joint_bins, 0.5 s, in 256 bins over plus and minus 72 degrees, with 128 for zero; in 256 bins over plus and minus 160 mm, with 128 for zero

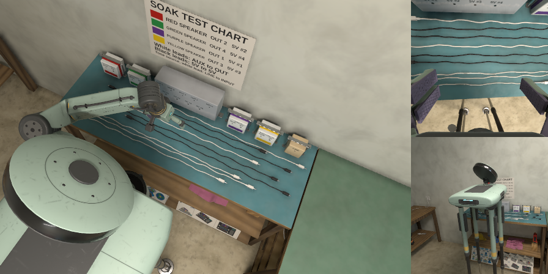R joints -86 107 55 133 -118 -90 -56, 553 41 189, 23 -8 -97, 0 -100 8, 120. Torso joints 592. Base. Camera 87 -270 1225, 41 13 -90, 44 -90 7

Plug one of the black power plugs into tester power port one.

130 128 129 126 126 117 129 255 128 128 128 128
